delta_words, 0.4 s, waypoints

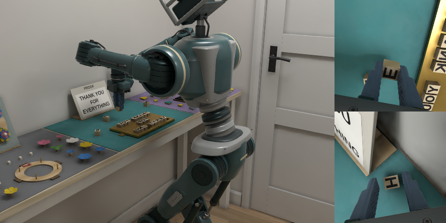R -261 563 1944, -44 87 -21, -43 0 90, 36. L -223 543 1729, -1 100 0, 76 1 -65, 23. Base. Camera 609, 0 31 95, 100 0 0

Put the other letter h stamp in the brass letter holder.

R right 0 L right 53 up 10 near 6 tipnear 1 cw 42 close 10 B500500500
